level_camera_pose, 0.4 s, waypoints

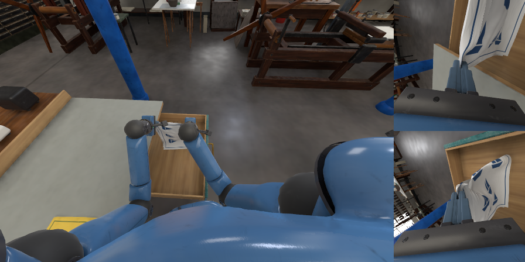R -31 573 438, 1 72 70, -4 70 -72, 2. L -226 571 449, 4 72 69, -4 70 -72, 3. Base. Head -11 55. Camera 1542, 0 82 57, 100 0 0
R492643360501572570496570428002 L443643362504572569496570428003 B500500500 E500500

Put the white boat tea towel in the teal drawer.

R494667391502581558497558419002 L445667393503581558497558419000
